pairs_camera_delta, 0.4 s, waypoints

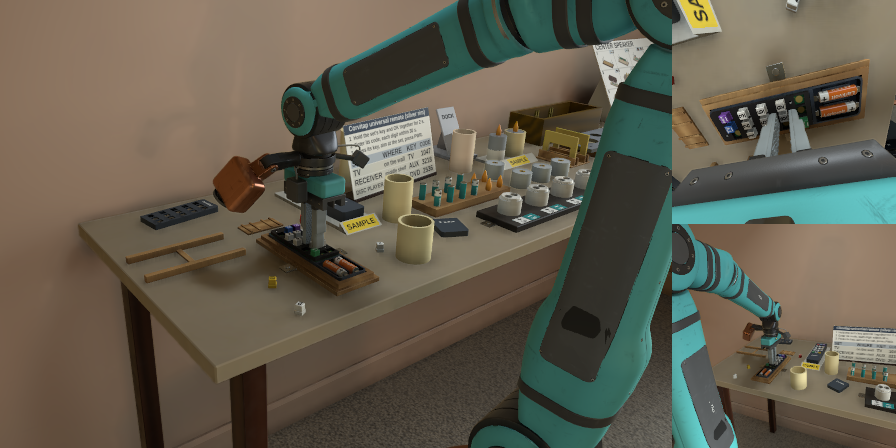R -39 25 1028, -2 92 39, 62 32 -72, 15. Camera 470, 3 -92 -39

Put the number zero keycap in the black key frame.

position x=-6 y=+3 z=-64 rotation rx=-0.7 ry=+21.1 rz=+8.9 grip=+9
